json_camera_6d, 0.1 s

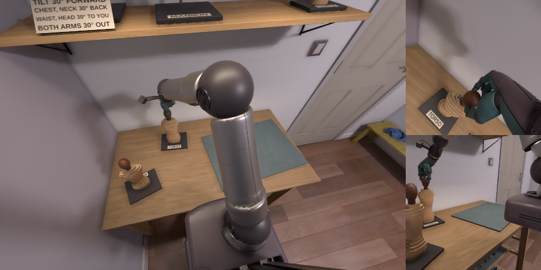R -187 -117 785, 0 63 78, -37 -72 59, 20, tips 16 23 124, 15 72 125, 6 45 63, -10 42 56, -22 42 51. Base. Camera 805, 0 -62 -78
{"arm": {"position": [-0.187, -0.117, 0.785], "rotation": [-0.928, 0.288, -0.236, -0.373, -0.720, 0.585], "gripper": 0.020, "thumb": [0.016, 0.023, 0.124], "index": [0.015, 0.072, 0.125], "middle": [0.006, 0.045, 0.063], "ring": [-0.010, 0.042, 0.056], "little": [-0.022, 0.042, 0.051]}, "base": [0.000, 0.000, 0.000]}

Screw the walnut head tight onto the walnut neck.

{"arm": {"position": [-0.186, -0.120, 0.783], "rotation": [-0.989, -0.118, 0.094, 0.151, -0.777, 0.611], "gripper": 0.005, "thumb": [0.016, 0.029, 0.123], "index": [0.016, 0.065, 0.124], "middle": [0.006, 0.045, 0.063], "ring": [-0.011, 0.043, 0.055], "little": [-0.021, 0.042, 0.051]}, "base": [0.000, 0.000, 0.000]}
